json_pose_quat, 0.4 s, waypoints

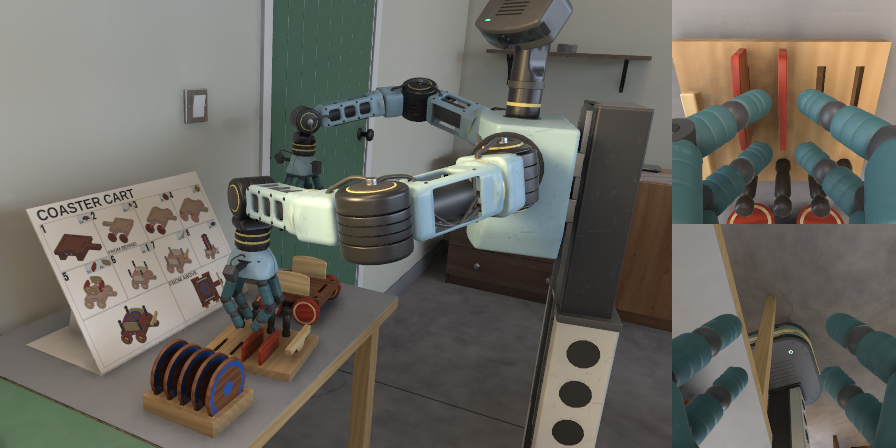R 561 -223 158, 1 -1 -100, -30 -95 0, 47, tips 19 -32 131, 19 32 131, -19 31 131, -19 -31 131. L 466 287 84, 0 0 -100, 100 -3 0, 14, tips 19 15 131, 19 -15 131, -19 -15 131, -19 15 131. Base. Camera 91 1117 533, 26 -92 -28, -96 -28 5
{"right": {"position": [0.561, -0.223, 0.158], "rotation": [0.003, 0.988, -0.151, 0.005], "gripper": 0.047, "thumb": [0.019, -0.032, 0.131], "index": [0.019, 0.032, 0.131], "middle": [-0.019, 0.031, 0.131], "ring": [-0.019, -0.031, 0.131]}, "left": {"position": [0.466, 0.287, 0.084], "rotation": [0.002, -0.716, -0.698, 0.001], "gripper": 0.014, "thumb": [0.019, 0.015, 0.131], "index": [0.019, -0.015, 0.131], "middle": [-0.019, -0.015, 0.131], "ring": [-0.019, 0.015, 0.131]}, "base": [0.000, 0.000, 0.000]}

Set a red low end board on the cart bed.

{"left": {"position": [0.465, 0.284, 0.051], "rotation": [0.002, -0.713, -0.701, 0.002], "ring": [-0.019, 0.015, 0.132]}}
